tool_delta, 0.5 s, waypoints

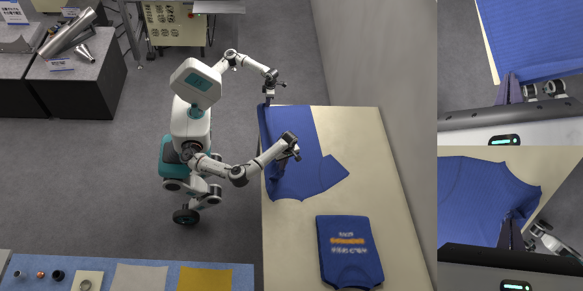R 312 1509 890, 1 100 0, -93 1 -38, 3. L 281 1573 1393, 0 100 0, -5 0 -100, 4. Base. Camera 2446, -2 83 56, 100 2 0

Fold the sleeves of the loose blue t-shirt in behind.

R470555427499500535497 L461500461500500500496 B500500500
